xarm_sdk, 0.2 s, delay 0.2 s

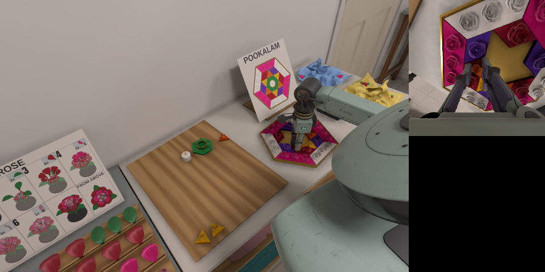R 562 -225 40, 0 0 -100, 84 -54 0, 21. Base. Camera 66 314 761, 69 -23 -68, -41 -90 -12
arm.set_servo_cartesian([561.7, -224.7, 40.1, -179.8, 0.0, 57.3])
arm.set_gripper_position(147)
base.move(0.0, 0.0, 0.0)

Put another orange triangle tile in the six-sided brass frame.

arm.set_servo_cartesian([560.2, -222.7, 35.1, -179.8, 0.0, 57.3])
arm.set_gripper_position(219)
